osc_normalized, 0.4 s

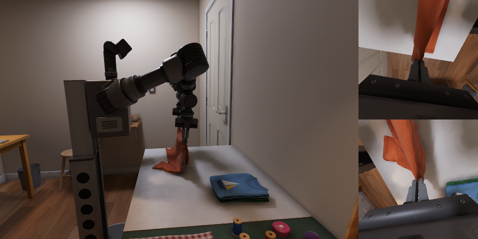R 405 -186 177, -10 1 -99, 98 -15 -10, 4. L 456 182 177, -10 2 -99, -99 14 10, 4. Base. Camera 184 -1140 468, 20 96 -18, 98 -20 -2

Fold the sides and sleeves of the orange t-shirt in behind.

[-0.062, 0.117, 0.003, 0.001, -0.002, 0.071, 0.94, -0.172, 0.128, 0.004, 0.001, -0.002, 0.071, 0.98, 0.123, -0.003, -0.089]
